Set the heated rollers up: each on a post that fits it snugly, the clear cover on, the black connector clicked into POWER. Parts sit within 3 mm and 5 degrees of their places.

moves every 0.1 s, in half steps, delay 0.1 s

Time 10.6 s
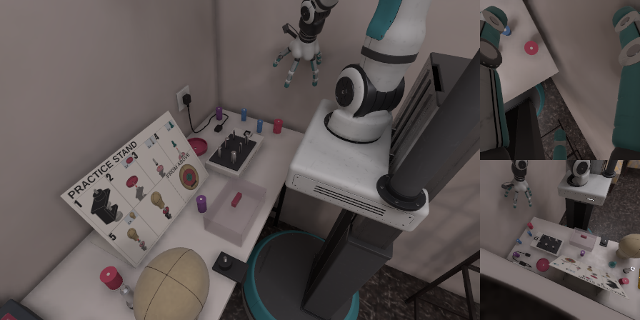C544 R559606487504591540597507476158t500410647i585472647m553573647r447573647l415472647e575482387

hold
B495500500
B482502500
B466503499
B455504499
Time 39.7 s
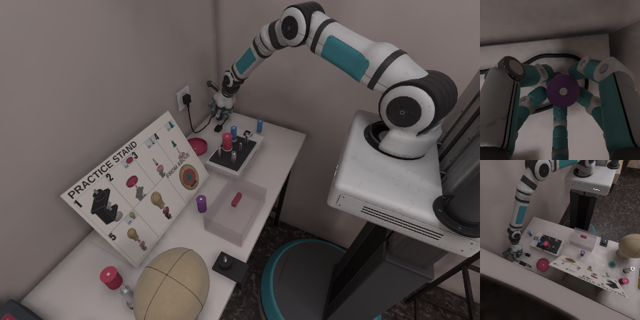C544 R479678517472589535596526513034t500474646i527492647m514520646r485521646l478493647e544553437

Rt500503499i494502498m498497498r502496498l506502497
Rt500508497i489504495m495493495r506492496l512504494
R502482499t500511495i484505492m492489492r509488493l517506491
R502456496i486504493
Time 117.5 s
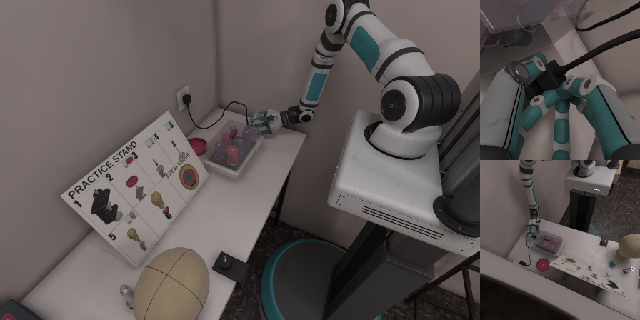C544 R516674482409540510515510598025t500462655i504501641m507511646r496511645l493501642e579550453

hold
R500494497
R499496498
R499496498
hold
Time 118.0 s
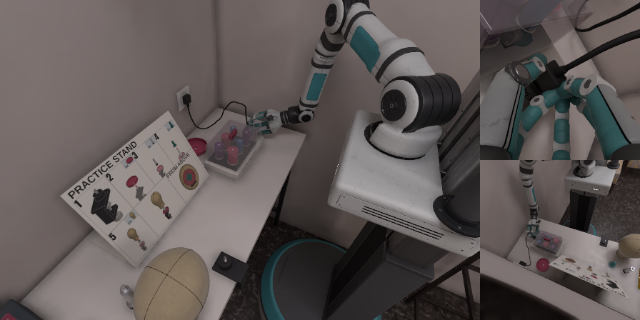C544 R516674482409539510515510598025t500462655i504501641m507511646r496511645l493501642e579550453

hold
Rt500517496i491501494m499498499r500497499
R502498496
Rm499498499r500497499
Ri490499494m499498499r500497499
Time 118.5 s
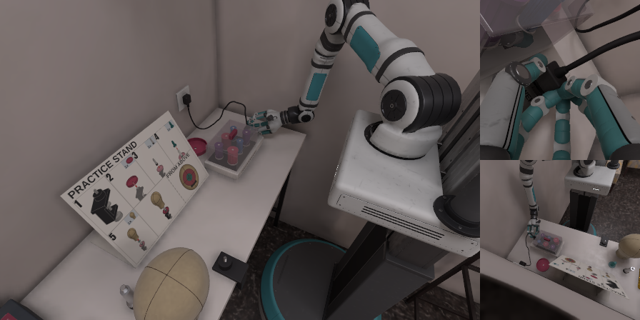C544 R516674482409539510515510598029t500463655i505503641m509513647r496513646l494502642e579550453

Rr500497499
Rt500510498m499498499r500497499
Rr500497499
R502498499
hold
R504498499
R506498501t500506499
R507498502
hold
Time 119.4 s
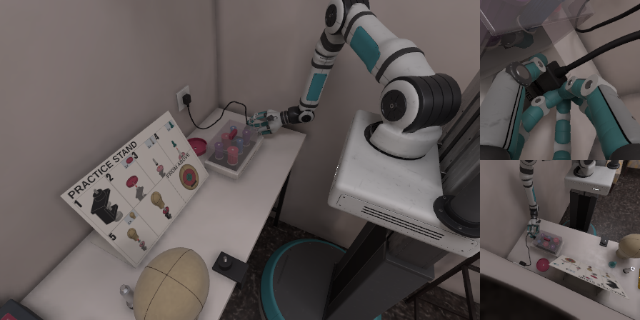C544 R516674482409539510515510598030t500463655i505503641m510514647r495514647l494502642e579550453

R506498501
Rr500497499
hold
Rt500505499
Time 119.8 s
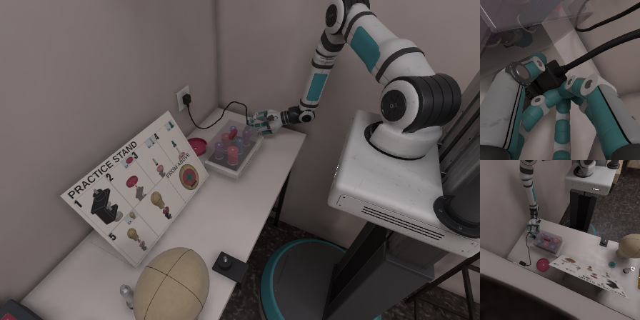C544 R516674482409539510515510598031t500462655i505502641m510514647r495514647l495501642e579550453

hold
Rt500499500
Rt500499500
Rt500499500r500497499
Rt500499500
Rt500499500
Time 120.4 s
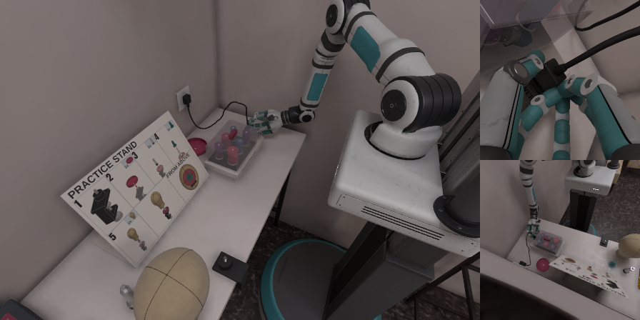C544 R517674482409539510515510598032t500458656i506501641m510514647r495513647l495501642e579550453

Rt500499500r500497499
Rt500499500
Rt500499500
Rt500499500m499498499
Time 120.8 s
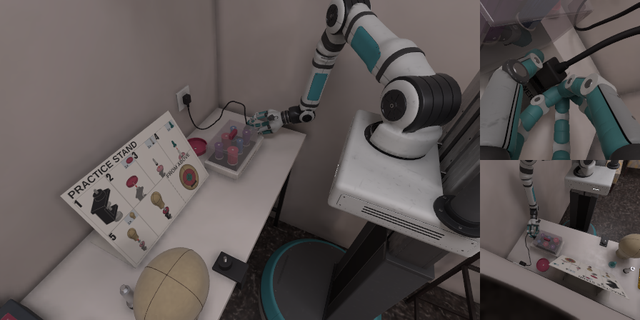C544 R517674482409539510515510598033t500457656i506501641m510513647r494513647l495500642e579550453

Rt500499500
Rt500499500
hold
Rt500499500
hold
R505498496t500499500
R508496494
R512492493t500499500
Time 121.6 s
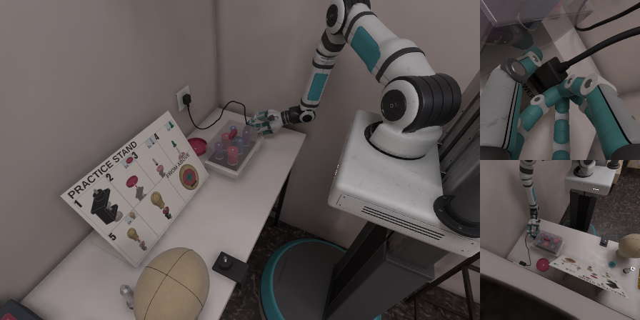C544 R517674482409539510515510598035t500454656i506501641m510513647r494513647l495500642e580550453

R517488492
R521482491t500499500
R524476492
R521472491t500499500
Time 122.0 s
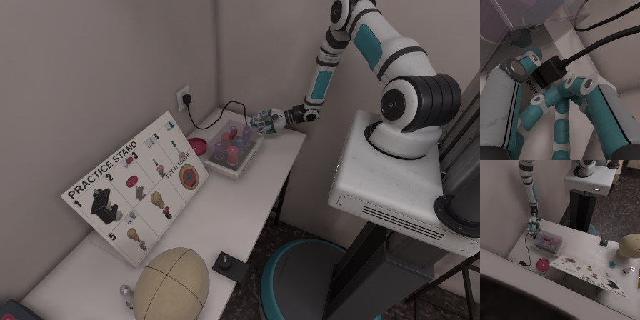C544 R521671481409539510515510598035t500453656i506501641m510513647r494513647l495500642e582548453

R518472491
R511482494t500499500
hold
Rt500499500
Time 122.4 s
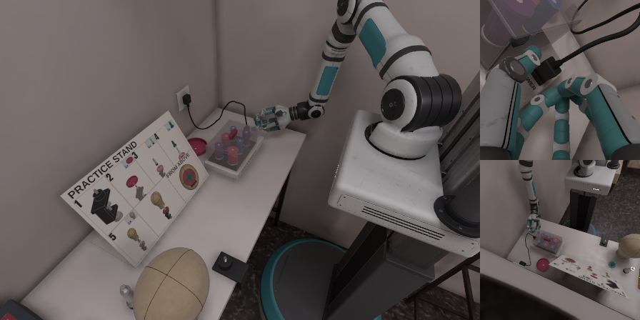C544 R524667480409539510515510598036t500452656i506501641m510513647r494513647l495500642e585543452

hold
R502492496t500532491i509494505m499499499r497500500l490495505
R508476494t500529491i513493505m501502499r495502500l486494505
R514460492t500518492i516493504m503505499r493505500l483494504
R518448487t500498497i514495502m506508500r493508500l485495502
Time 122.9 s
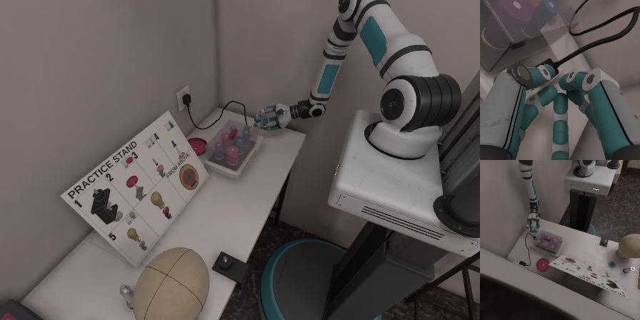C544 R525664479409539510515510598020t500479648i514496645m510514646r491513646l486496645e585541451

R520444480t500491499i512496501m507509501r493509500l488496501
R520448467t500489500i511496501m507510501r493510501l489496501
R520456457t500489500i511496500m507510500r493510500l489496500
R520466460t500489500i511496500m507510500r493510500l489496500
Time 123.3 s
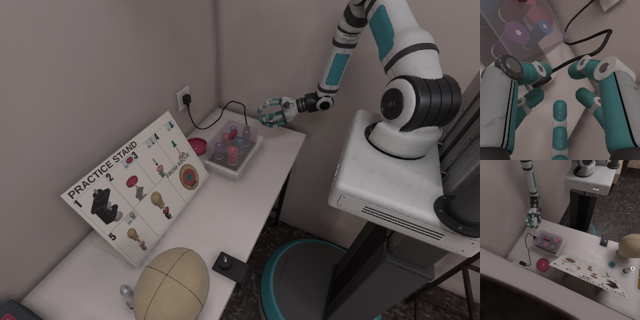C544 R528654475409539510515510598040t500471647i527491647m516523647r484522646l473492647e589530447

R516474468t500492500
R510480477
R505488486r498502500
R502494493i501500500m501501500
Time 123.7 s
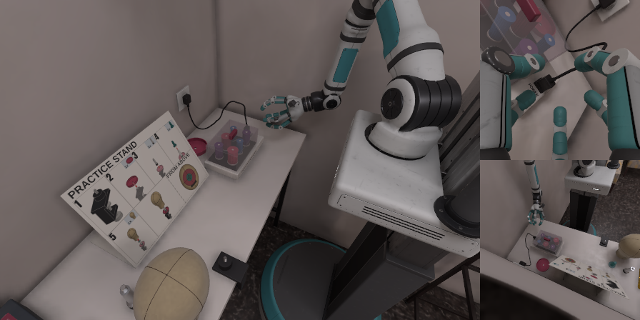C544 R532648468409539510515510598063t500460647i538488647m523532647r477532647l462488647e591523443

Rl499500500
hold
hold
hold
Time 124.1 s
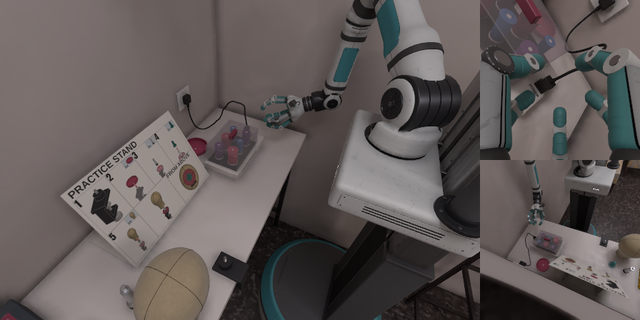C544 R532647467409539510515510598065t500460647i538488647m524533647r476533647l462488647e591523443

hold
hold
hold
hold
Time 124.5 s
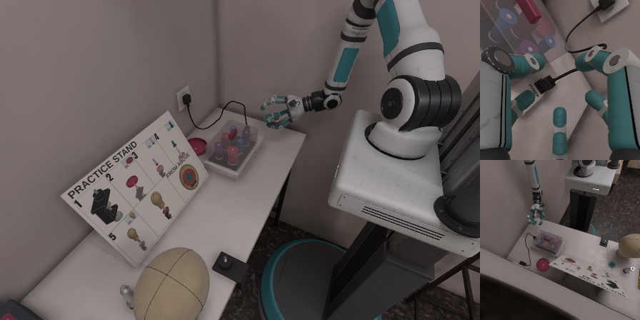C544 R532647467409539510515510598065t500460647i538488647m524533647r476533647l461488647e591523443

done
